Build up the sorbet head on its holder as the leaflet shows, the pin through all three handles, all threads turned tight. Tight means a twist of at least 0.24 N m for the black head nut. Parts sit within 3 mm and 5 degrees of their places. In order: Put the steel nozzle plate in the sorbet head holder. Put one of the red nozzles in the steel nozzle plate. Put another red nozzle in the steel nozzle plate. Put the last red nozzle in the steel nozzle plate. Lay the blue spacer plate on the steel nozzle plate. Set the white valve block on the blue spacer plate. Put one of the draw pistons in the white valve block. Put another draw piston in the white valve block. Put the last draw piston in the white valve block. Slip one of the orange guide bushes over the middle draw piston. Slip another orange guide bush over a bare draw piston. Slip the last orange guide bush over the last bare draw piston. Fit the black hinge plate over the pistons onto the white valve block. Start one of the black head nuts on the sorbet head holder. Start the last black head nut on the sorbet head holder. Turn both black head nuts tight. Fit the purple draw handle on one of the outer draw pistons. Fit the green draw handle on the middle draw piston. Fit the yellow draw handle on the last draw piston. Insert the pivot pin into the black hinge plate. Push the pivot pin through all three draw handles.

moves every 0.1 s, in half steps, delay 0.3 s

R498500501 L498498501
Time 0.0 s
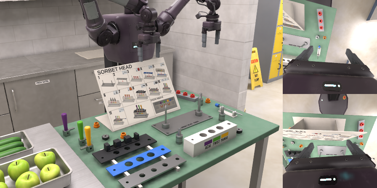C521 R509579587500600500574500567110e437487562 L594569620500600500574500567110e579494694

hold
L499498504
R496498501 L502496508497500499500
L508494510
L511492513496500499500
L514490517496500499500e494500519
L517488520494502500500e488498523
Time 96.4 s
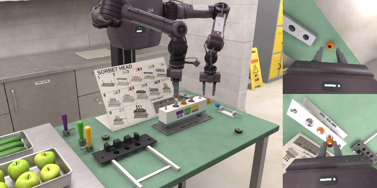C521 R538610537500600500482500402022e470512527 L593637605500600500599500483042e615528663

hold
hold
R497500499
hold
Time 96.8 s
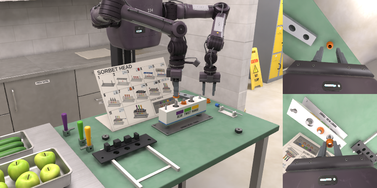C521 R538610537500600500482500402022e470512527 L593637605500600500599500483042e615528663

hold
R496498501
hold
R496506501
R496520501
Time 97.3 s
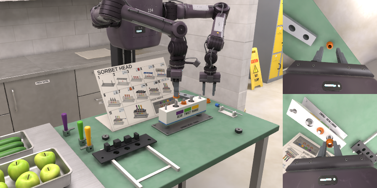C521 R538610536500600500482500402022e470512527 L593637605500600500599500483042e615528663

R496528501
R498528501
R498530501
R496536501
R496534501
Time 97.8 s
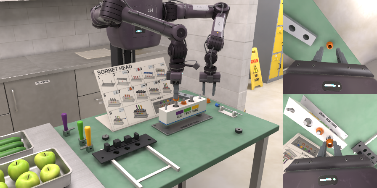C521 R538614537500600500482500402022e471514527 L593637605500600500599500483042e615528663

R498526501
R498514501
R496506501
hold
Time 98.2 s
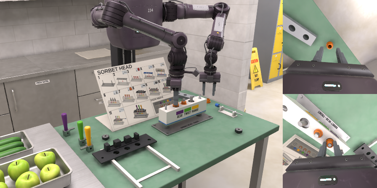C521 R538621537500600500482500402022e472518527 L593637605500600500599500483042e615528663

hold
R496500501500498500512 L498520501
L498542501
R496500501500500500500 L498540501
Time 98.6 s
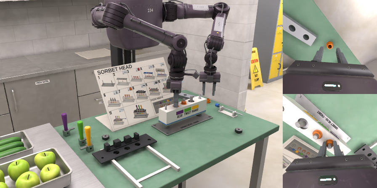C521 R538623537500600500482500402022e473519527 L593637605500600500599500483042e615528663

L496528499
L496514501
hold
hold
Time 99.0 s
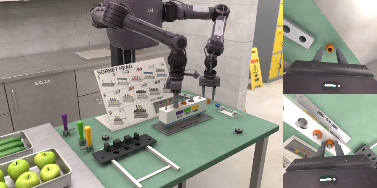C521 R538623537500600500483500401034e473519527 L593644605500600500599500483042e615531661

L498496501500500500467
R498500501
hold
hold
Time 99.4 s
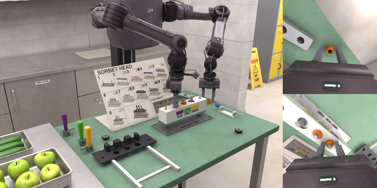C521 R538623537500600500483500401034e473519527 L592646605500600500599500483042e615532660

hold
hold
R496494501 L498496501
R496476499 L496476499
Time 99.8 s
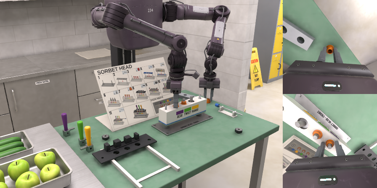C521 R538623537500600500483500401034e473519527 L593646605500600500599500483022e615532660

R492460496500498500540 L492452494
R472462480500490500540e473470496 L479438475e498474482
R450474457500482500540 L466434452e499472452
R434496440502476499540 L455436435
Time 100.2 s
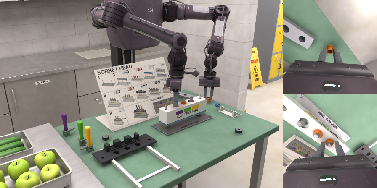C521 R538620536500600500483500401034e472518527 L592642604500600499599500483022e615531661

R425518432502472499540 L449442428502500499500
R425526430500472500540 L449446426
R426524434498472501540 L451448428
R428522435500472500527 L450450430
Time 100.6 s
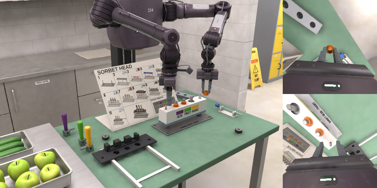C521 R527617526500600500498500400049e462513525 L585628593500600500599500483022e615525654

R426524436500472500500e451520497 L447454429e463466413
R426526436497472499500e449530498 L447460423e454458412
R426526434500472500500e456528500 L446464419e450468417
R426526434500472500500e465528501 L445472423e443470422
